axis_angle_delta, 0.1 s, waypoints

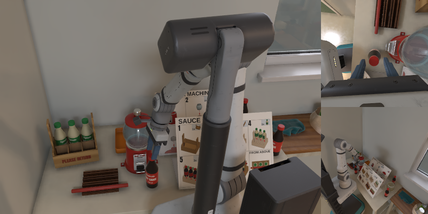R 356 121 184, 1 21 -98, 100 -4 0, 48. Base. Camera -440 413 943, 78 -32 -54, -37 -93 1

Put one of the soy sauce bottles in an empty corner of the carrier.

position: -0.1 0.3 -1.4; rotation: -0.39 -0.20 -0.90 0.7
base: -0.1 0.0 0.0
